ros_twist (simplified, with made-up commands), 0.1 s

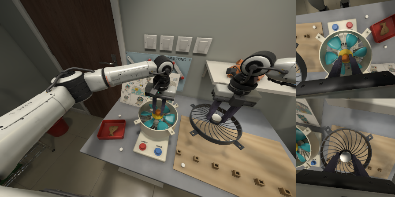R 482 -245 208, 0 0 -100, -11 -99 0, 51. L 502 24 170, 0 0 -100, 10 100 0, 29. Base. Head 10 42. Camera 152 15 584, 73 13 -67, 18 -98 0

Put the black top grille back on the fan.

right_twist: {linear: {x: 0.000, y: 0.000, z: 0.000}, angular: {x: 0.00, y: 0.00, z: 0.00}}
right_gripper: {position: 0.041}
left_twist: {linear: {x: 0.000, y: 0.000, z: 0.000}, angular: {x: 0.00, y: 0.00, z: -1.98}}
left_gripper: {position: 0.000}
cmd_vel: {linear: {x: 0.000, y: 0.000}, angular: {z: 0.00}}
head: {pan: 0.00, tilt: 0.00}
